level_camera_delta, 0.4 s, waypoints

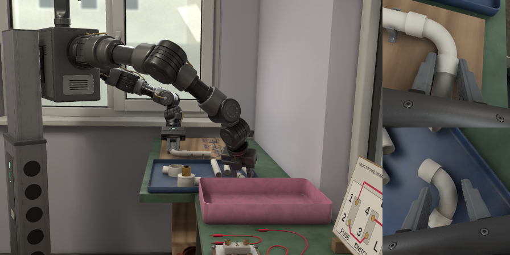R 183 401 1363, 20 84 51, 92 1 -38, 42. L -74 407 1767, 3 67 -74, -100 -1 -4, 29. Base. Camera 437, 0 17 99, 100 -2 0

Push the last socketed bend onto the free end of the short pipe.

R500512500500500500500 L500501501500500500471 B500500500
